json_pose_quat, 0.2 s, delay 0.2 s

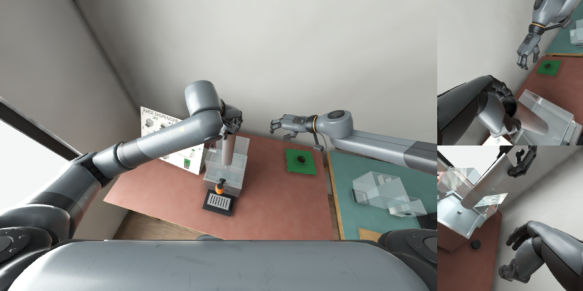R 557 -272 320, 31 7 -95, 47 86 21, 44, tips 16 16 124, 26 77 125, 6 77 125, -13 40 66. L 480 -39 422, -1 0 -100, -79 62 1, 41, tips 17 -18 123, 26 -76 125, 6 -75 125, -13 -42 57. Base. Head 0 55. Camera 124 0 842, 57 0 -82, 0 -100 0
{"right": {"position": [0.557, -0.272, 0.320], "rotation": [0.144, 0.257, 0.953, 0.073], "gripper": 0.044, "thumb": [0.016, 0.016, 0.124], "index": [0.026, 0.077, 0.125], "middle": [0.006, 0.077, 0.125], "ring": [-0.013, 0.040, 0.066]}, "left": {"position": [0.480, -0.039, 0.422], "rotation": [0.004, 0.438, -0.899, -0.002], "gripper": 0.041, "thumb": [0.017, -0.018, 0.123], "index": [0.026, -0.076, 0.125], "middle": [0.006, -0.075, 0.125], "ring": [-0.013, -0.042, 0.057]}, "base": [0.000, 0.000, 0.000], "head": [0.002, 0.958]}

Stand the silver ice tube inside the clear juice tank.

{"right": {"ring": [-0.013, 0.041, 0.066]}, "left": {"position": [0.478, -0.040, 0.379], "rotation": [0.003, 0.438, -0.899, -0.002], "gripper": 0.026, "thumb": [0.020, -0.047, 0.116], "index": [0.025, -0.060, 0.121], "middle": [0.006, -0.060, 0.120], "ring": [-0.013, -0.041, 0.058]}}
